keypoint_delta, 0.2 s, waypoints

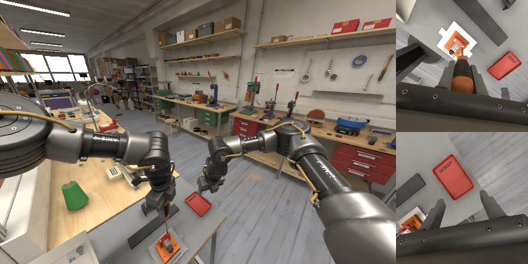R 46 525 473, -11 95 29, 93 0 37, 69. L -123 461 330, 0 100 -1, 32 1 95, 29. Base. Camera 672, 0 40 91, 100 0 0

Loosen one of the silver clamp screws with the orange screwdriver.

R500500500 L498499499502501468503501533 B500500500
